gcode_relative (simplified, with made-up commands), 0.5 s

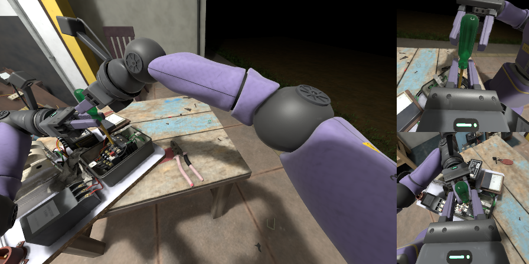R 495 208 785, 20 85 -50, 97 -24 -2, 31. L 498 220 740, 1 -100 1, -100 -1 0, 17. Camera 225 -5 934, 73 -6 -68, -8 -100 0

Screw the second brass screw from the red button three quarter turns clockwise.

T1 G91 G1 X-0.7 Y-0.4 Z0.5 A0.1 B0.1 C0.4 S0.3
T2 G91 G1 X0.0 Y-0.2 Z0.3 A0.0 B0.0 C0.0 S0.4
